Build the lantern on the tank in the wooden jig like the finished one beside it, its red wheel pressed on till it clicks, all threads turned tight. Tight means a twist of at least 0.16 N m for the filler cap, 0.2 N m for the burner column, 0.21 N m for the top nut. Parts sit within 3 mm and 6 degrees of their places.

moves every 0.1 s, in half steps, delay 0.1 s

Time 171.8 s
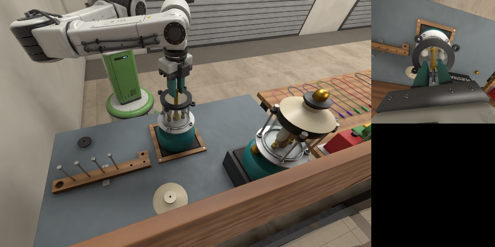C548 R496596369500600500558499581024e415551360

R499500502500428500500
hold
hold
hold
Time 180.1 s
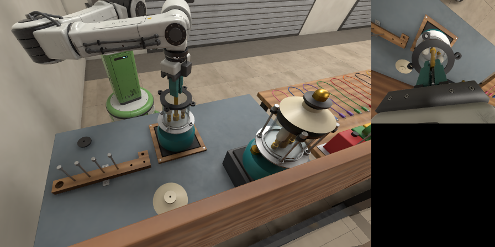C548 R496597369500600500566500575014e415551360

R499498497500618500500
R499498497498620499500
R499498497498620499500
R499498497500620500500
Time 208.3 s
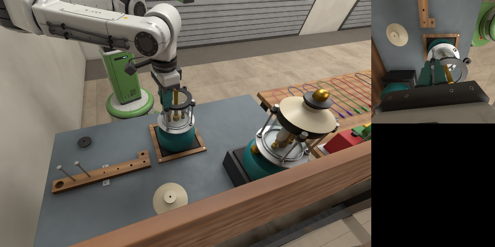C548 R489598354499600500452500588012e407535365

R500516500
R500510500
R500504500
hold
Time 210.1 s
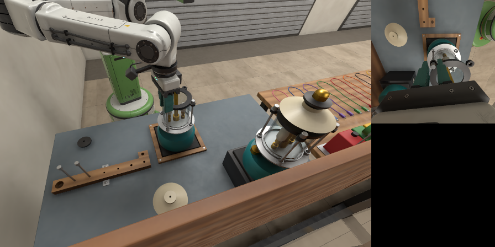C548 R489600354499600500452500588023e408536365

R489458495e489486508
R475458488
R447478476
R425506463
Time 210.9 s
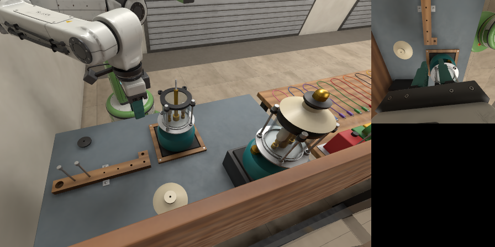C548 R463599341500600500452500588029e388539377

R392538448
R392536448
R392536448500500500500e462536533
R392538448e469534530
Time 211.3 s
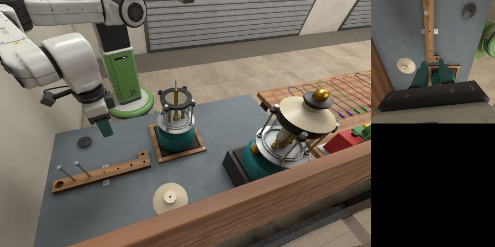C548 R440606330500600500452500588029e379545385

R396540449
R407542454
R432550466
R457554478
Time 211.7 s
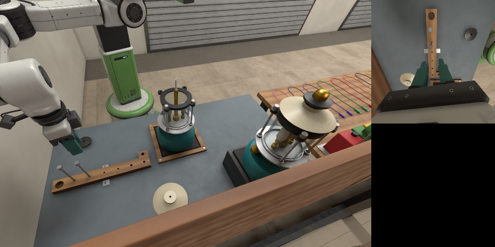C548 R422614321500600500452500588029e375549388

R483544490
R495530497
R500514500
hold
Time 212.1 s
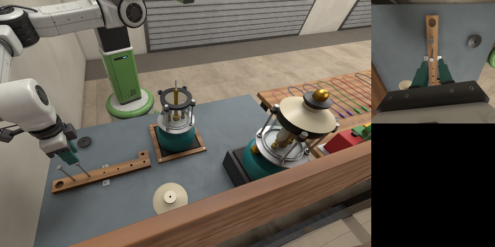C548 R418623319500600500452500588029e375555389

hold
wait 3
R499506497503500499500
R500516496504500500495
R500530496504500500500
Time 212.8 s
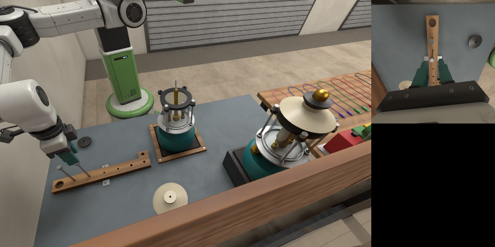C548 R418624319500600501452499588029e376556387

R499536497
R499530497
R501518498500500500500
R502508501
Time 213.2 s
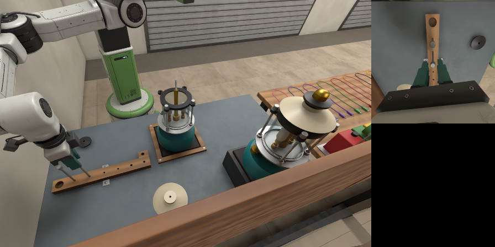C548 R418630318500600503452498588024e377559386

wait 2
R499500502500500500495
hold
R500500500
hold
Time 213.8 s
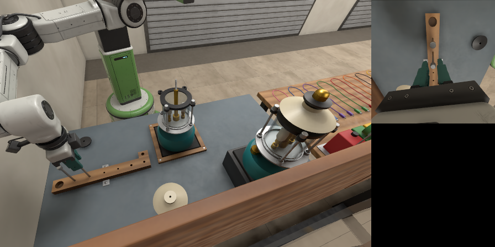C548 R418631318500600503452497588024e377559387

hold
R500498500500500500495
hold
R500500500500500500496
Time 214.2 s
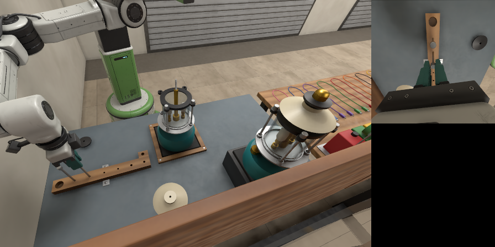C548 R418631318500600503452497588013e377559386

hold
R500500500500500500497
hold
R499500502500500500497
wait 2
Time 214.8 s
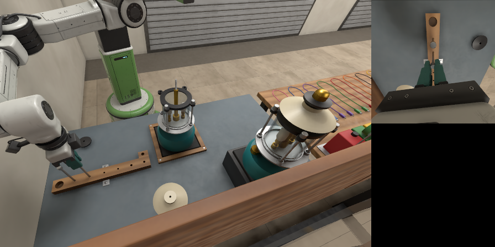C548 R418631318500600503452498588012e377559387

R500500500
R500500500500500500497
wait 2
R500486500
R500468500
R502442501
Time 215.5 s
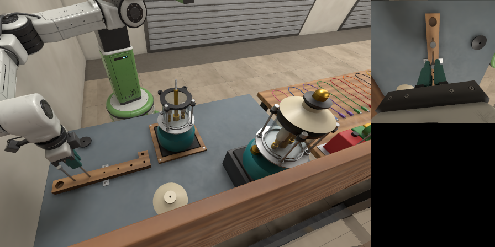C548 R418628318500600503452497588012e376558387

R506420501
R515400509
R528390520500498500500
R548394535500496500500
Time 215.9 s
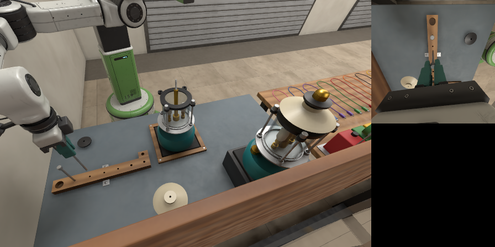C548 R421609320500600503451498587012e376547387

R564406547500494500500e505452503
R576424560500494500500
R584436566500492500500
R589444570500492500500
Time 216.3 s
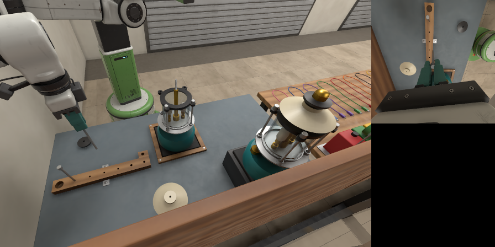C548 R436592332500600502447498585012e378537388

R591446569500492500500
R591446569501492498500
R591446569501492498500
R591448571500492500500
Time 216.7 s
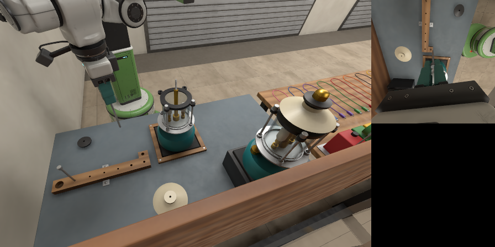C548 R455580346500600501442499582012e383528385

R591448571500492500500
R589446570500492500500e554462470
R590446568500492500500e560458471
R591446569500492500500e569466466
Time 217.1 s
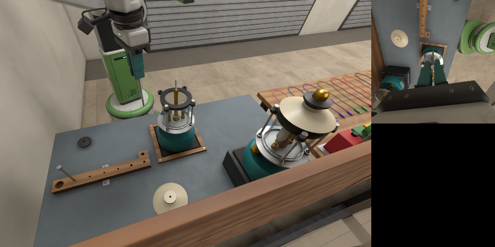C548 R474569361499600501438499578012e395519379

R591448569500492500500e578482457
R590448568501492498500e581478463
R586452566501492498500e586478467
R578468560500494500500e584490466
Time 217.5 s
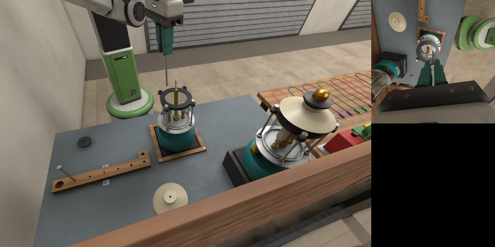C548 R493559375499600501433499575012e412514371

R565490550500494500500e575498471
R547520537e551504480
R528544524500498500500e529512485
R513544510e512516488
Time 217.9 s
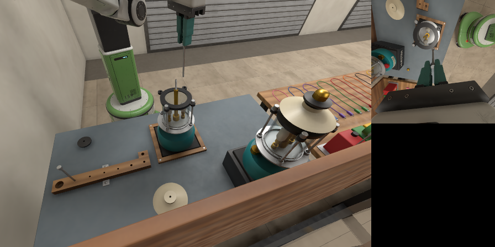C548 R503560383499600500431499573012e423514367

R505530504e503512493
R500514500e497508496
Re498504499
hold
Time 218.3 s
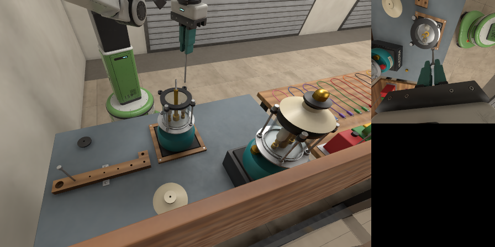C548 R504566384499600500431499572012e425516366

hold
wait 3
R499510502
R497522501
R498526499
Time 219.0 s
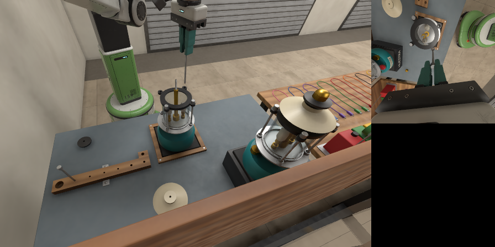C548 R504567384499600500431499573012e424516366

R498526499
R500528500
R500534500
R499550502
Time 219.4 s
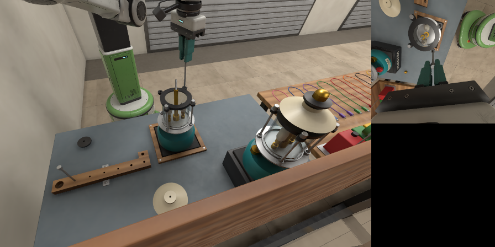C548 R504573384499600500431499573012e424519364

R499568502
R499574502e505538485
R499572502e505540485
R500562500e506536487
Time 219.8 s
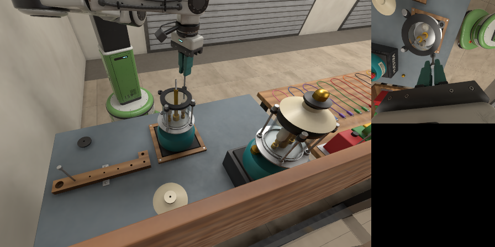C548 R504589384499600500431499573012e425527361

R500548500e504528491
R500534500
R499524502
R499520502
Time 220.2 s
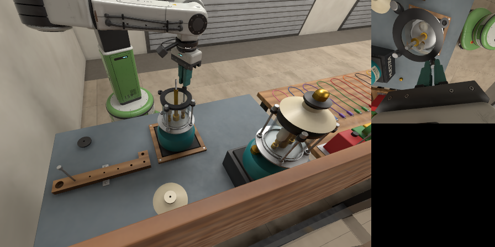C548 R504598384499600500431499572012e426532360

R497516501498500499500
R499510502
R500502500
hold
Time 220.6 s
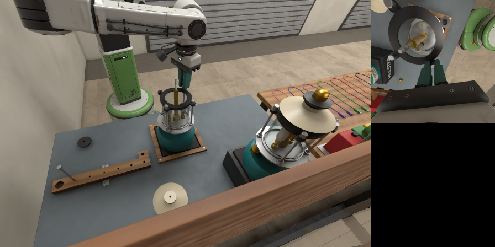C548 R503600384499600500431500573012e426533359

hold
R500502500500500500511
hold
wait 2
R500500500
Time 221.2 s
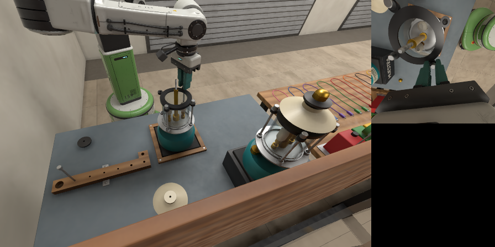C548 R503600384499600500431500573020e426533359

hold
hold
hold
hold
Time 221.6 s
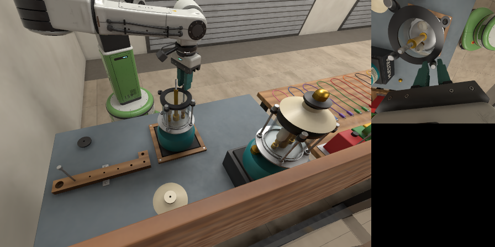C548 R503600384499600500431500572023e426533359

R500484500
R498462499
R494430495
R485406491500500500506
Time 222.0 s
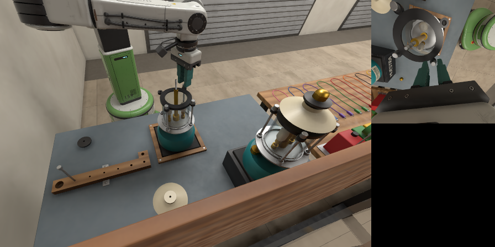C548 R503592384499600500431500573023e424529361

R466402478e452462526
R443416460e430480532
R419454442
R402492430
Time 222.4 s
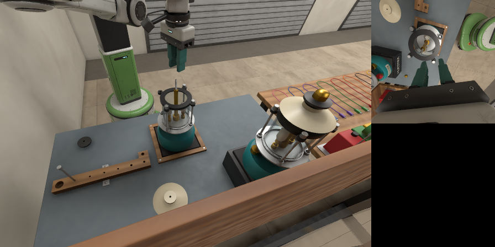C548 R492576376500600499431500572029e410524367

R395524427
R395540427
R397548428
R397550428
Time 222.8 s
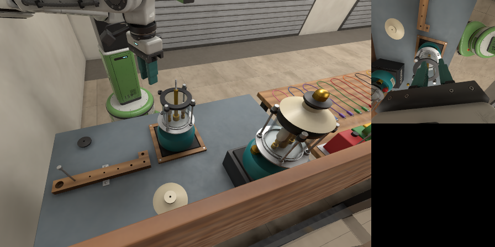C548 R470583360500600500431500572029e390533377

R399550429500500500500e435552545
R399548429e445550543
R399548429
R399548429
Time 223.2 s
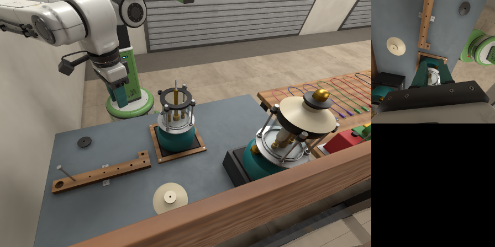C548 R449593345500600500431500572029e378543386

R399550429
R399550429
R399548429
R400548427
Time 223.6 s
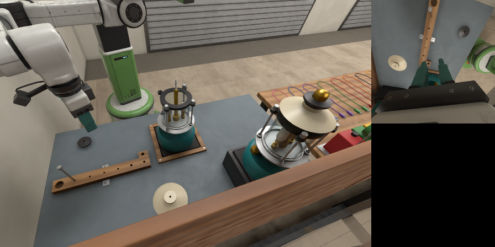C548 R428604330500600500431500572029e373550391

R403550428
R408552433
R431558450
R458560467
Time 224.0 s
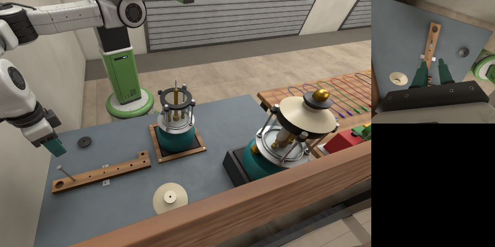C548 R409615317500600501431500572029e373556391

R482550483
R494532493
R501514498
hold
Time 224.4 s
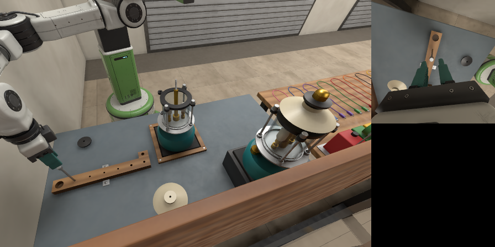C548 R406623315500600500431500572029e373560391

hold
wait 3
R501508498503500499500
R501516494504500500495
R501528494504500500500
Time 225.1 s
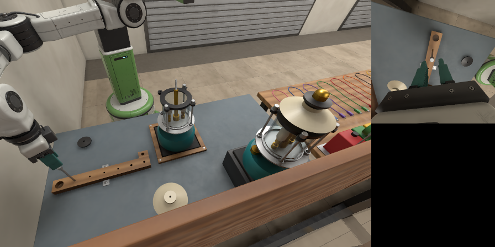C548 R406624315500600501431499572029e374561389

R499534497503500499500
R500532500
R500520500
R500508500
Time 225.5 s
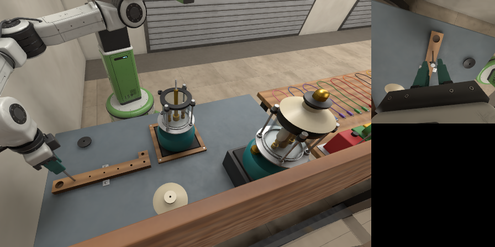C548 R406630314500600503431498572024e375564389

hold
hold
R502500501502500501495
hold
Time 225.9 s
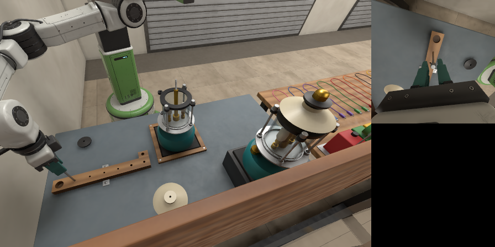C548 R406631314500600503431498572024e375564389

R500500500500500500500
hold
hold
R500498500500500500495
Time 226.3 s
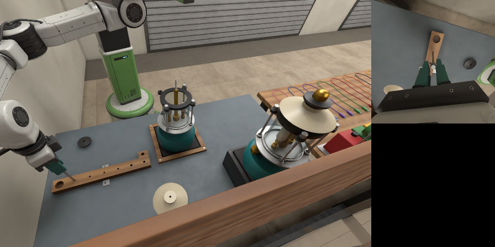C548 R406631314500600503431498572019e376564388

hold
R500498500500500500496
hold
R500500500500500500497
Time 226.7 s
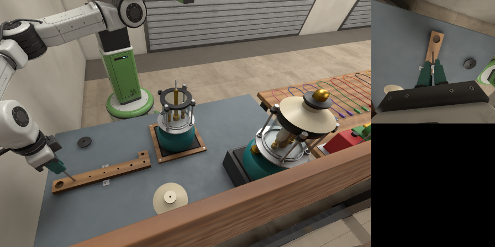C548 R406631314500600503431498572012e376564388

hold
R500500500500500500497
R499500502500500500497
R499500502500500500497
hold
R502498501
R500484500
R502466501
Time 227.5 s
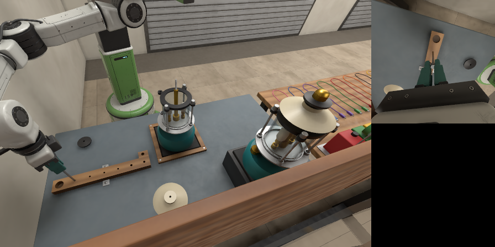C548 R406631314500600503431498572012e375563388

R507438503
R518420513e493462506
R542414533e491466509
R565422555500500500500
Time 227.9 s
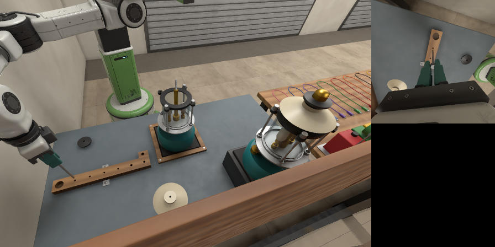C548 R409618316500600503431498572012e374557389

R581426568
R585430573500500500500
R588428572
R589430574
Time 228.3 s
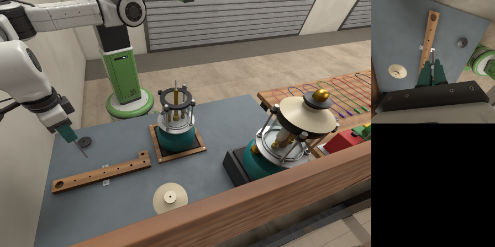C548 R426602330500600502431498572012e373549391

R589430574500500500500
R589430574
R589428574
R590428573501500498500
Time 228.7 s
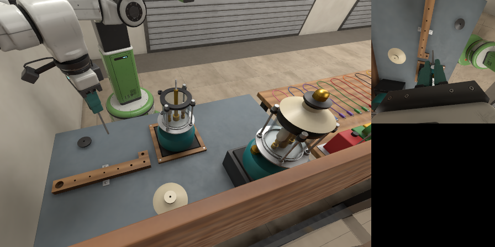C548 R444587345499600501431498572012e376539388

R590428573
R590430573
R589430574500500500500
R586430571
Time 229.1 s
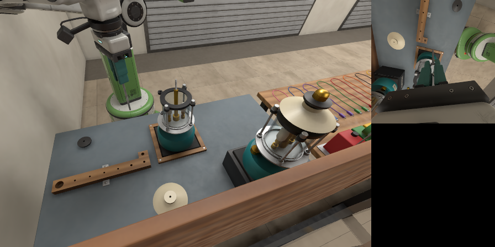C548 R462573360500600501431499572012e386526383

R580438566
R571450557
R554480545
R538508533
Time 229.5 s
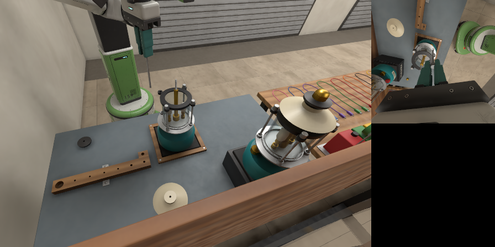C548 R478561373499600501431499572012e398516378

R521524516e515510487
R508524506e504516491
R502516501
R500504500498500499500
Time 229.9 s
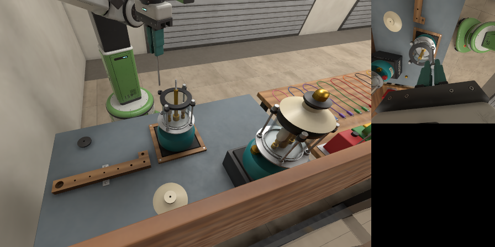C548 R482565377499600501431499572012e400517376

R500500500
hold
hold
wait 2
R500512500
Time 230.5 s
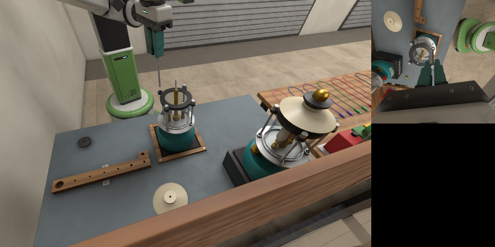C548 R482566377500600500431500572012e400517376

R497522501
R497526501
R498526499
R500528500
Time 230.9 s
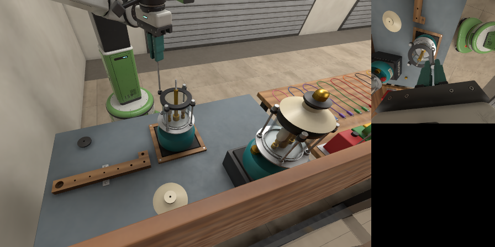C548 R481569377500600500431500572012e399519376

R500534500
R500552500
R500568500
R499574502
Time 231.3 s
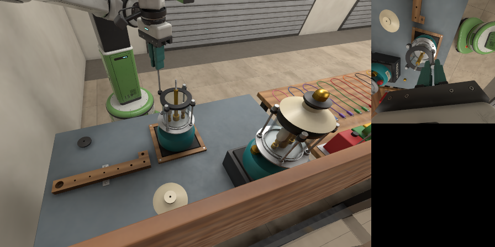C548 R481577376500600500431500572012e399522374

R499572502e499544484
R500562500
R502548501
R500534500
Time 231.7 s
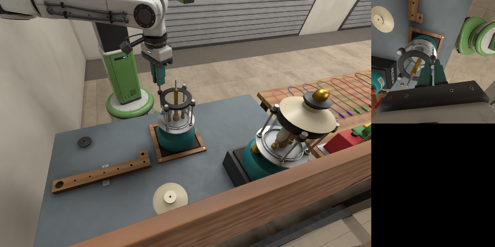C548 R481594376500600500431500572012e399532371

R500524500
R500520500
R500516500
R500510500
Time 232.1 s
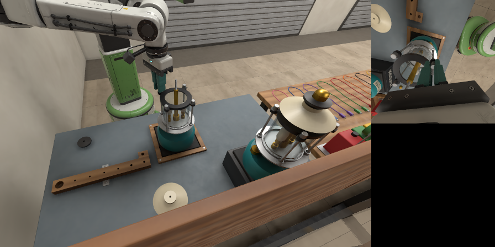C548 R481599377500600500431500572012e399534370

hold
hold
R500502500503500499511
hold
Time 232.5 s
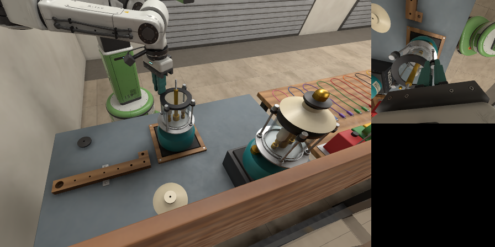C548 R481600376500600500431500572012e400534370

R500502500500500500500
hold
hold
hold
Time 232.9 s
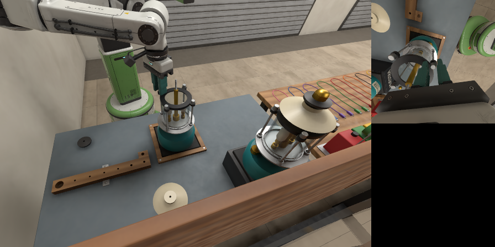C548 R482600376500600501431500572023e399535370

hold
hold
hold
R500484500
